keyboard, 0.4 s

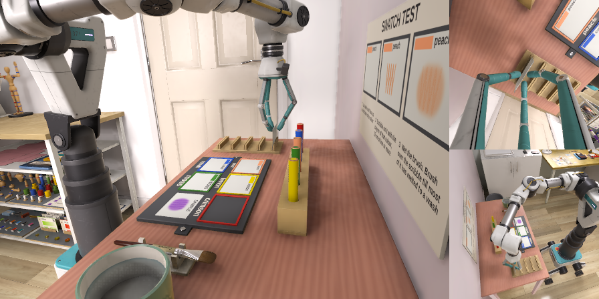R 136 195 798, 0 100 0, -95 0 30, 17, tips 0 -15 199, 12 7 199, -13 8 199. Camera 1024, -2 31 95, 100 7 0

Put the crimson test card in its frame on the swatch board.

> x9 thumb 0 6 0 index -3 -2 0 middle 5 -3 0
